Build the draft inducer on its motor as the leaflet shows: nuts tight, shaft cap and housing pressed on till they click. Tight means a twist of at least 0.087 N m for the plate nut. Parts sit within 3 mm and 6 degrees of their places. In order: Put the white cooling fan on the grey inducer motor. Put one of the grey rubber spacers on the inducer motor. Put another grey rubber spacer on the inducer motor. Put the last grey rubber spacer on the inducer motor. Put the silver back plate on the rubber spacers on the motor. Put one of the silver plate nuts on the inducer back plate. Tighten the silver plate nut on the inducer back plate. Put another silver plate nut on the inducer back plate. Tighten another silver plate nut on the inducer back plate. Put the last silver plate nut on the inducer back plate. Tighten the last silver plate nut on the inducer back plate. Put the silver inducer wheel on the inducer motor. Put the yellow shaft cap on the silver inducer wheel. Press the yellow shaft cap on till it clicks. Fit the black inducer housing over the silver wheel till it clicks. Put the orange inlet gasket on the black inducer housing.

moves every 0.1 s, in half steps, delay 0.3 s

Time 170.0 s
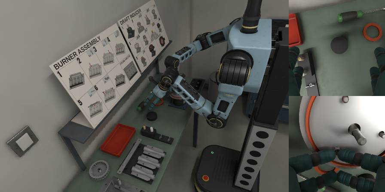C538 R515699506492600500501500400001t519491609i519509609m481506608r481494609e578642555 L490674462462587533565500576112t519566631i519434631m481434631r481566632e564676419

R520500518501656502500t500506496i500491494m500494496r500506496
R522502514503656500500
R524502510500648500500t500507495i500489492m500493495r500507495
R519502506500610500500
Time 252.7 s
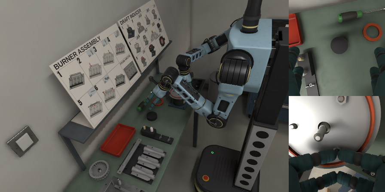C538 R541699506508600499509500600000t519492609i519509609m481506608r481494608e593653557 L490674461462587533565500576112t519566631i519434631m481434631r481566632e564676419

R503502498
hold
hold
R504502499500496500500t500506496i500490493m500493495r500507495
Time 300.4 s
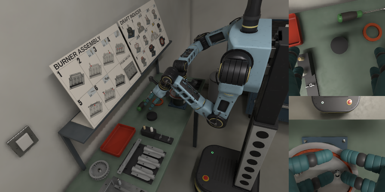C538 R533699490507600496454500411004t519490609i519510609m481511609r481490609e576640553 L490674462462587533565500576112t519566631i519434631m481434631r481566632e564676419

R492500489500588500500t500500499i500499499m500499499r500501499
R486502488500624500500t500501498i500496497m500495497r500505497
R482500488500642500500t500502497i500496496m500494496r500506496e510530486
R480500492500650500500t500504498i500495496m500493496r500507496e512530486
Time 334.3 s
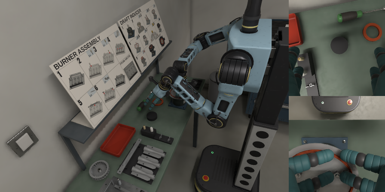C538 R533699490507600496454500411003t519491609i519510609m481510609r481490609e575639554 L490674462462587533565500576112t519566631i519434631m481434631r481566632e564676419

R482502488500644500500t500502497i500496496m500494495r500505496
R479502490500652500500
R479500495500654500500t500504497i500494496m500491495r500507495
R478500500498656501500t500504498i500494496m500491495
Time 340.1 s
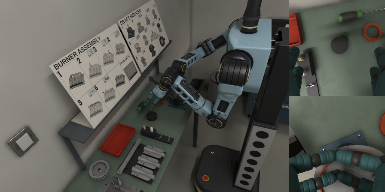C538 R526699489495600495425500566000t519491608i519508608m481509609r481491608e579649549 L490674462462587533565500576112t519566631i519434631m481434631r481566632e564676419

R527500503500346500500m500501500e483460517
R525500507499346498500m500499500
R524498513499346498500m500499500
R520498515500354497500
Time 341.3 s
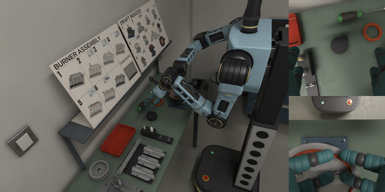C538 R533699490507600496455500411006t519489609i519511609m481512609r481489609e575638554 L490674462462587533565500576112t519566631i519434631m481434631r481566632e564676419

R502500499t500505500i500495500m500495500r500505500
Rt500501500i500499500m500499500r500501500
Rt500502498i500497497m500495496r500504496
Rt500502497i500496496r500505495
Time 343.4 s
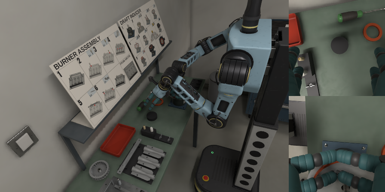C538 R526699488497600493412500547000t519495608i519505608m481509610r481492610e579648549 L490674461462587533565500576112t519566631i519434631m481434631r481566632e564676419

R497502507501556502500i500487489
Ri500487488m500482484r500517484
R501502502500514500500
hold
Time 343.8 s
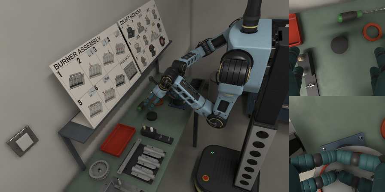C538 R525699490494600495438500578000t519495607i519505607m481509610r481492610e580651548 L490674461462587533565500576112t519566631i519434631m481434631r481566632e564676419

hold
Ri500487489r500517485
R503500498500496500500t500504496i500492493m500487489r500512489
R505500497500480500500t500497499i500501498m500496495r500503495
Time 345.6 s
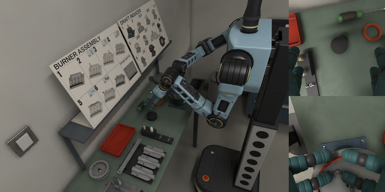C538 R526699489496600494419500559009t519487608i519512608m481513608r481488608e579649549 L490674462462587533565500576112t519566631i519434631m481434631r481566632e564676419

R519498496500386500500t500503499i500495498m500495498r500505498e486470515
R522498500500378500500t500498502i500504503m500503503r500496503e488472514
R523498501500376500500e486472512
R522498504500374500500
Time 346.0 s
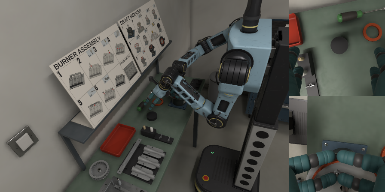C538 R528699488498600493402500518002t519490607i519508607m481508606r481492607e578646551 L490674462462587533565500576112t519566631i519434631m481434631r481566632e564676419

R519498506499382498500r500498501
R513500505499412498500
hold
R506500501
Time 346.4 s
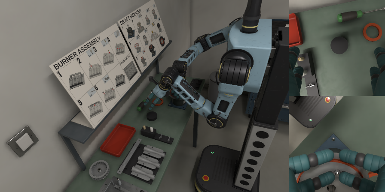C538 R531699488503600493412499453007t519488609i519511609m481511609r481489609e576641553 L490674462462587533565500576112t519566631i519434631m481434631r481566632e564676419

hold
hold
hold
Rt500505500i500495500m500495500r500505500
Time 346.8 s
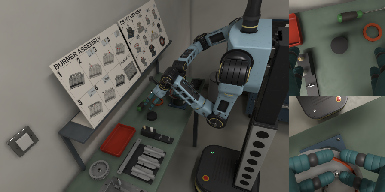C538 R532699489505600494424500435007t519488609i519512609m481511609r481489609e575640553 L490674462462587533565500576112t519566631i519434631m481434631r481566632e564676419

hold
Rt500505500i500495500
R502500499t500504500i500495500m500500501r500505500
Rt500502498i500497497m500496497r500504497
Rt500505495i500492492m500490492r500509492
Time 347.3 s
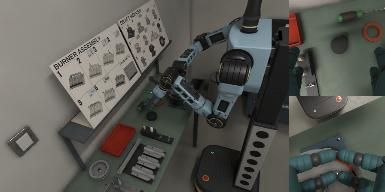C538 R532699489505600494424500435000t519493609i519507609m481508609r481492609e575640553 L490674462462587533565500576112t519566631i519434631m481434631r481566632e564676419

Rt500508492i500487487m500485487r500514487
Rt500508492i500487487m500484485r500515485
R502500499500502500500i500488489
R499500498500516500500t500507494
R497500495500534500500i500488490
R494500495500548500500
R494500495500556500500
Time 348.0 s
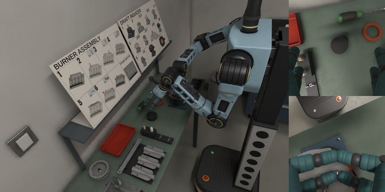C538 R532699489505600494424500435000t519495606i519505606m481508609r481492609e575640553 L490674462462587533565500576112t519566631i519434631m481434631r481566632e564676419

R492500496500558500500
R492500496500556500500
R495500496500540500500
R499502498500524500500
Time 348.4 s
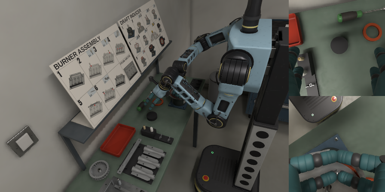C538 R531699488504600493410500455000t519495606i519505607m481508609r481492609e576642552 L490674462462587533565500576112t519566631i519434631m481434631r481566632e564676419

Rr500516485
R502502499
hold
hold
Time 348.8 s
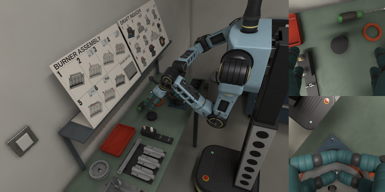C538 R530699488502600492403500475000t519495606i519505607m481508609r481491609e576644552 L490674462462587533565500576112t519566631i519434631m481434631r481566632e564676419

R502500499t500506495i500490491m500485487r500515487
R503500500500494500500t500500499i500497497m500493493r500508493
R506500501500472500500t500493502i500506501m500502498r500498498
R511500502500448500500t500491503i500509503m500505500r500495500
R512498504500428500500m500506500r500494500e491478509
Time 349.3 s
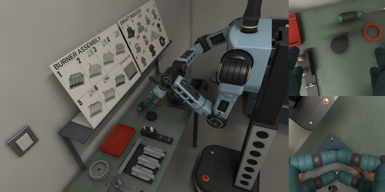C538 R530699488502600492403500476000t519495606i519505607m481509609r481491609e576644551 L490674462462587533565500576112t519566631i519434631m481434631r481566632e564676419

R513498505500424500500t500496501i500505502
R511498505500442500500r500498500
R507498503500466500500m500501500
hold
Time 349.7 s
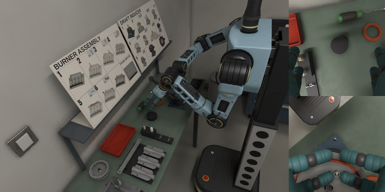C538 R531699488504600493415500447011t519486609i519513609m481514609r481486609e576641552 L490674462462587533565500576112t519566631i519434631m481434631r481566632e564676419

hold
hold
hold
R503476500500502500500
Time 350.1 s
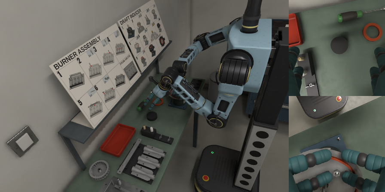C538 R532699489505600494424500435011t519486609i519513609m481515609r481486609e575640553 L490674462462587533565500576112t519566631i519434631m481434631r481566632e564676419

R505454504500508500500
R510436515497534500500
R519432531496562498500
R520436549493590497500
R520444567489604495500
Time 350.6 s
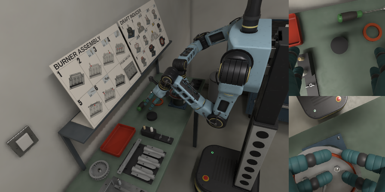C538 R532694489505600494421500438011t519486609i519514609m481515609r481486609e575639554 L490674462462587533565500576112t519566631i519434631m481434631r481566632e564676419

R516452582488612496500
R511460592486614498500e586490567
R508468602484614499500e597486566
R507472607482614503500e604480561
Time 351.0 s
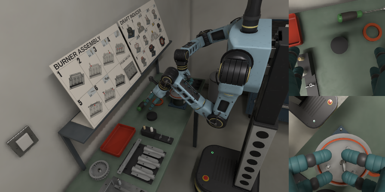C538 R535684498501599487401499484011t519486609i519514609m481515609r481486609e584638563 L490674462462587533566500576112t519566631i519434631m481434631r481566632e564676419

R506476613483614507500
R506478617482614510500
R506482620485612513500
R507484622485612518500
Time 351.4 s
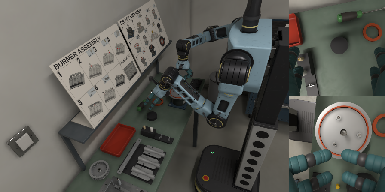C538 R535680514490597480411500545012t519486609i519514609m481515609r481486609e600635573 L490674462462587533566500576112t519566631i519434631m481434631r481566632e564676419

R509484618489608520500
R512486611490602521500
R513486598495592521500
R514488586497582519500
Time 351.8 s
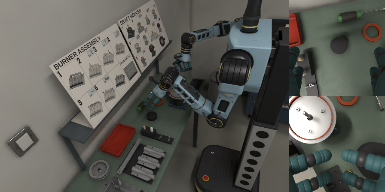C538 R536677534470594484453500588012t519486609i519514609m481515609r481486609e619630579 L490674462462587533566500576112t519566631i519434631m481434631r481566632e564676419

R513488571500570517500
R512490560501560516500
R510492546502546513500
R507494534502536510500
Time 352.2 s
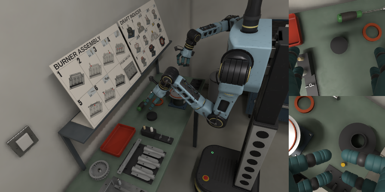C538 R537675549456590499498500600012t519486609i519514609m481515609r481486609e631624580 L490674462462587533566500576112t519566631i519434631m481434631r481566632e564676419

R505496521503522508500
hold
R501498502501504502500
hold
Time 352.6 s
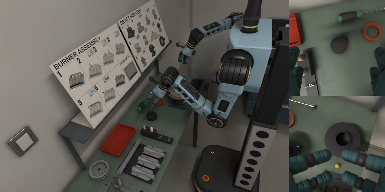C538 R538674556452587510521500598012t519486609i519514609m481515609r481486609e635622580 L490674462462587533565500576112t519566631i519434631m481434631r481566632e564676419

R502500496
hold
B500501500
B500509499
B499523499
B499539498
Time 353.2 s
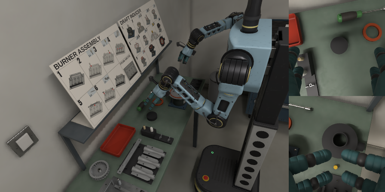C538 R539674556451587511522500597012t519486609i519514609m481515609r481486609e636621579 L490674462462587533565500576112t519566631i519434631m481434631r481566632e564676419

B498551497
B498557496
B498555497
B499546497
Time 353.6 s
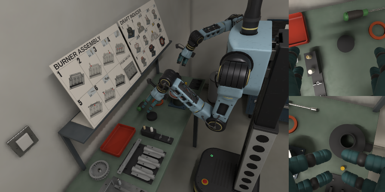C538 R534674545451587511523500597012t519486609i519514609m481515609r481486609e630622567 L484674450462587533566500575112t519566631i519434631m481434631r481566632e558676407

B499532498
B499516499
hold
hold
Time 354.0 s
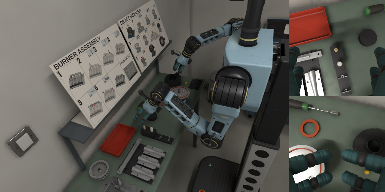C538 R525674526452587512524499597012t519486609i519514609m481515609r481486609e624621549 L476674432463587534567499575112t519566631i519434631m481434631r481566632e550676390

hold
hold
hold
hold
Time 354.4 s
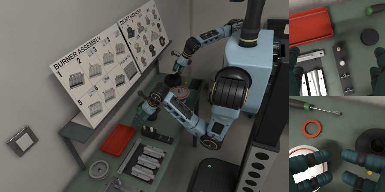C538 R526674527451587512524500597012t519486609i519514609m481515609r481486609e623621548 L476674433463587533567500575112t519566631i519434631m481434631r481566632e549676389

R502498499
hold
hold
hold
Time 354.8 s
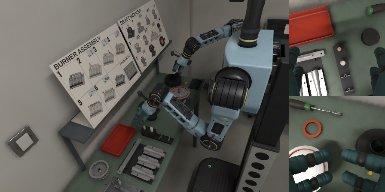C538 R526674526451587512524500597012t519486609i519514609m481515609r481486609e623621548 L476674433463587533567500575112t519566631i519434631m481434631r481566632e549676389

hold
L484508484501494502500
L466518472502488503500
L441532454505478507500
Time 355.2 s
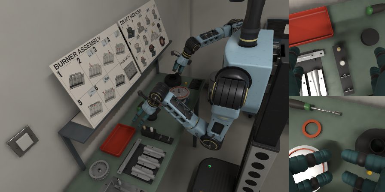C538 R526674527451587512524500597012t519486609i519514609m481515609r481486609e623621548 L476674433463587533567500575112t519566631i519434631m481434631r481566632e549676389

L422542440506472508500
L407550426506466508500
L398554420507462510500
L394554415505460511500
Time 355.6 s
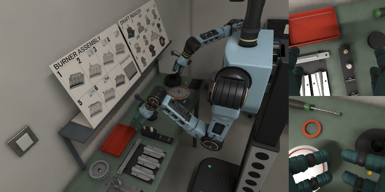C538 R526674527451587512524500597012t519486609i519514609m481515609r481486609e623621548 L468678428458585531560500580112t519566631i519434631m481434631r481566632e549676388

L390554413504458509500
L389552411501458509500
L388550413500458507500e448492492
L390546416499458506500e439490494
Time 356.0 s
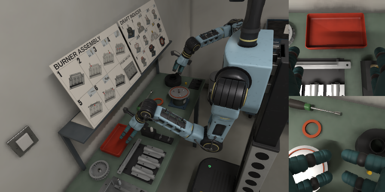C538 R526674527451587512524500597012t519486609i519514609m481515609r481486609e623621548 L452686415449582525542499591112t519566631i519434631m481434631r481566632e546676386

L393544421500460503500
L402538427500464503500
L410534434500466500500
L421530443500470500500
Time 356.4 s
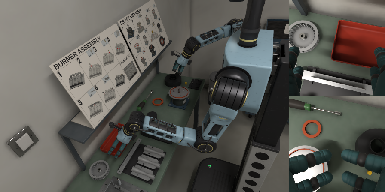C538 R526674527451587512524500597012t519486609i519514609m481515609r481486609e623621548 L434694402443581513522500598112t519566631i519434631m481434631r481566632e537674386

L428526450500474500500
L441520458498478501500
L452516466500482500500
L464512474499486498500
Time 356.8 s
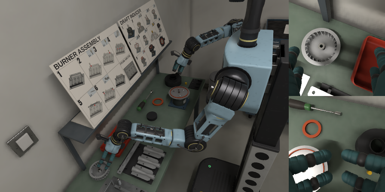C538 R526674527451587512524500597012t519486609i519514609m481515609r481486609e623621548 L420700393442582503505499600112t519566631i519434631m481434631r481566632e527671386

L475508481
L485506486500494500500
L490502490
hold
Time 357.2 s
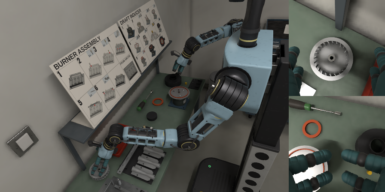C538 R526674526451587512524500597012t519486609i519514609m481515609r481486609e623621548 L413702388443582498497499600112t519566631i519434631m481434631r481566632e521668386

hold
hold
hold
L488514494
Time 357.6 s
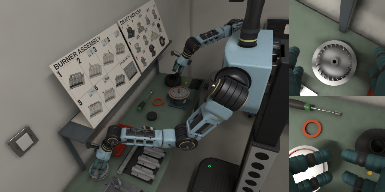C538 R526674526451587512524500597012t519486609i519514609m481515609r481486609e623621548 L412703387443582498495499600112t519566631i519434631m481434631r481566632e520667386

L478528489498500501500
L472542488
L477546492
L487544495
L496534498500500500500
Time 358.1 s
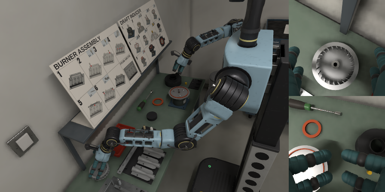C538 R526674526451587512524500597012t519486609i519514609m481515609r481486609e623621548 L409706386443582497495500600112t519566631i519434631m481434631r481566632e517666385

L502522499
hold
hold
L502502499
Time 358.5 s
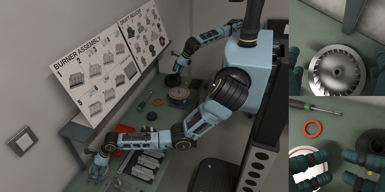C538 R526674526451587512524500597012t519486609i519514609m481515609r481486609e623621548 L407712385443582497495500600112t519566631i519434631m481434631r481566632e516665385

hold
hold
Lt500494500i500506500m500506500r500494500
Lt500488500i500512500m500512500r500488500
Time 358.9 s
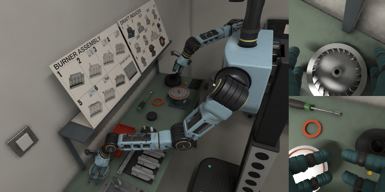C538 R526674526452587512524500597012t519486609i519514609m481515609r481486609e623621548 L407713385443582497495500600112t519566631i519434631m481434631r481566632e516665384

Lm500512500
Lt500490499i500511499m500511499r500490499
Lt500501500i500501500m500501500r500500501
Lt500497501i500507502m500509502r500492502
Lt500491502i500516503m500519503r500481503
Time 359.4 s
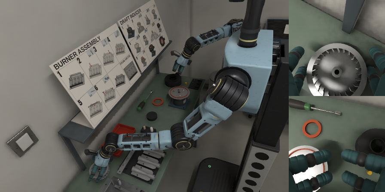C538 R526674526451587512524500597012t519486609i519514609m481515609r481486609e623621548 L407713385443582497495500600094t519555632i519445631m481444631r481556632e516665384

Lt500485502i500524502m500527502r500473502
Lt500488501m500526502
hold
hold
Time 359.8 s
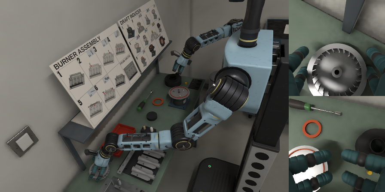C538 R526674526451587512524500597012t519486609i519514609m481515609r481486609e623621548 L407713385443582497495500600078t519549633i519455633m481446632r481555632e516665384

Lt500510497i500481497m500505499r500495498
Lt500510498m500506499r500494498
Lm500507499r500493498
Lm500509499r500492499
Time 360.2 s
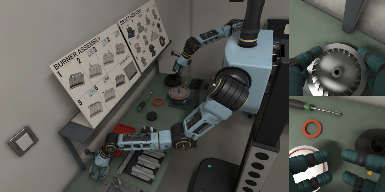C538 R526674526451587512524500597012t519486609i519514609m481515609r481486609e623621548 L407713385443582497495501600054t519540633i519470634m481446632r481554632e516665385

Lm500510500r500491500
Lr500490501
Lm500511501r500489501
L502494499m500512502r500488502
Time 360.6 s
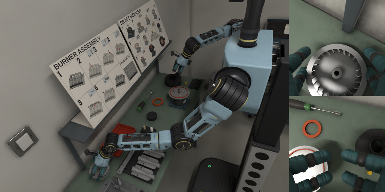C538 R526674526452587512524500597012t519486609i519514609m481515609r481486609e623621548 L407713385443582497495500600083t519550631i519451631m481445630r481555629e516665384

L502474499m500513502r500487502
L506452501m500514502
L525436519500508500500m500515502r500486502
L547430540500516500500m500516502r500485503
L574436563500526500500m500517502r500484503e556530510
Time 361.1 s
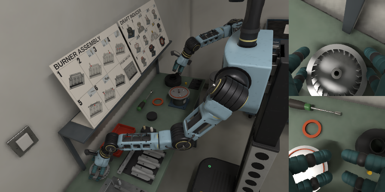C538 R526674526452587512524500597012t519486609i519514609m481515609r481486609e623621548 L407712385443582497495500600083t519550631i519450631m481445630r481554629e516665385

L592444580500530500500m500518502e567532509
L604454589500534500500m500519502r500483502
L608462595500536500500m500520502r500482502
L609466597502538499500m500521501r500481501
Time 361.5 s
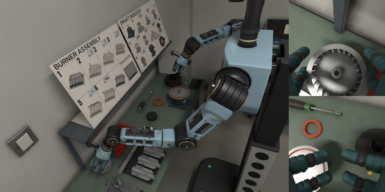C538 R526674526452587512524500597012t519486609i519514609m481515609r481486609e623621548 L414701392442582502503500600083t519550631i519450631m481445630r481554631e523669386

L611468596500538497500m500522501r500480501
L613470595500540497500m500523501
L613470595500540497500r500479501
L614472596502540499500m500524501r500478501e564510504
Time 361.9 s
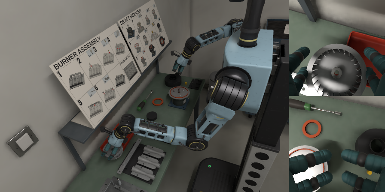C538 R526674526452587512524500597012t519486609i519514609m481515609r481486609e623621548 L431695407443581512522501598083t519550631i519450631m481445630r481554631e536673388

L615474595502538499500m500525501e560508502
L616474592502538499500m500526501r500477501
L616476592500538497500m500527501r500476501
L617476591500540497500m500528500r500475500
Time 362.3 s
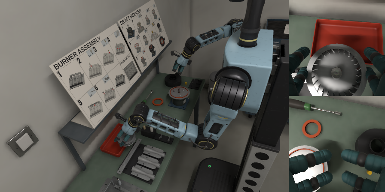C538 R526674527452587512524500597012t519486609i519514609m481515609r481486609e623621548 L448691422447582523542501591083t519550631i519450631m481445630r481554631e547675389

L617476591500540497500
L618474588502540499500m500529500r500474500e534500486
L620472587502540499500m500530500r500473500e522502475
L622472583502540499500m500531500e517502476
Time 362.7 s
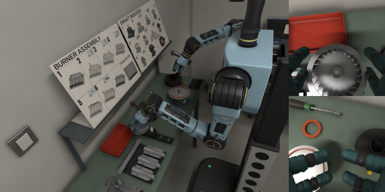C538 R526674527452587512524500597012t519486609i519514609m481515609r481486609e623621548 L466687437453582533559501581083t519550631i519450631m481446630r481554631e556676390

L624474579500540497500r500472500e521500488
L626474575500540497500m500532499e523498498
L624472572500538497500m500533499r500471499e523498506
L615472563502536499500r500470499
